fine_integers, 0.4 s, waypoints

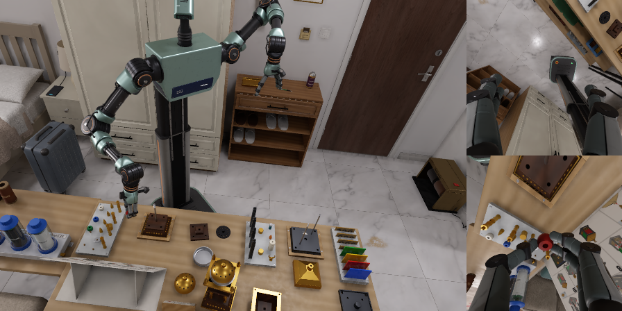R 358 -476 192, -1 -19 -98, 100 -4 0, 18, tips 0 -18 145, 12 16 146, -12 18 147. L 313 326 581, 0 0 -100, 0 -100 0, 126, tips 0 75 145, 12 -74 147, -12 -74 147. Base. Camera 1280 -697 1377, -56 49 -67, 59 80 9
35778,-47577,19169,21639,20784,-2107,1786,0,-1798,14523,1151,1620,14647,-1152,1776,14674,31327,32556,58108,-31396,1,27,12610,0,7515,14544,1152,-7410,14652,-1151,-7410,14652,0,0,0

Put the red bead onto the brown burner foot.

37218,-35759,21585,20235,22136,-2001,340,0,-917,14204,1152,1040,14462,-1152,1000,14449,31397,32640,58068,-31408,0,17,12610,0,7515,14544,1152,-7410,14652,-1151,-7410,14652,-4,-7,0
